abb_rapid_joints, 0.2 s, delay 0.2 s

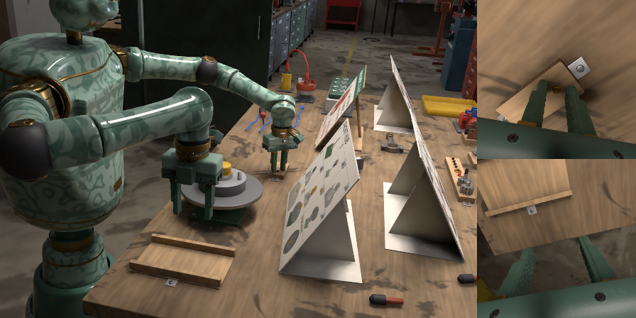R joints 109 67 -95 114 -121 114 -71, 428 -325 211, 1 0 -100, 99 -16 1, 56. L joints 90 36 -105 59 -109 85 -62, 591 331 30, -1 1 -100, -86 -50 0, 24. Torso joints 340. Base. Camera 595 -1159 684, -9 92 -39, 99 11 4
T_ROB_R: MoveAbsJ [109.1,66.5,-95.4,114.1,-121.4,114.0,-70.7], vmax, fine, tool0;
T_ROB_R: g_MoveTo 56.0;
T_ROB_L: MoveAbsJ [90.2,36.4,-105.4,58.5,-109.0,84.5,-62.3], vmax, fine, tool0;
T_ROB_L: g_MoveTo 23.8;
Set_torso [339.6];
Set_base [0.0,0.0,0.0];

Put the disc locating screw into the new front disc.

T_ROB_R: MoveAbsJ [109.1,66.5,-95.4,114.0,-121.4,114.0,-70.7], vmax, fine, tool0;
T_ROB_R: g_MoveTo 55.4;
T_ROB_L: MoveAbsJ [89.7,36.1,-105.3,58.0,-109.0,84.1,-62.3], vmax, fine, tool0;
T_ROB_L: g_MoveTo 0.0;
Set_base [0.0,-0.1,0.0];
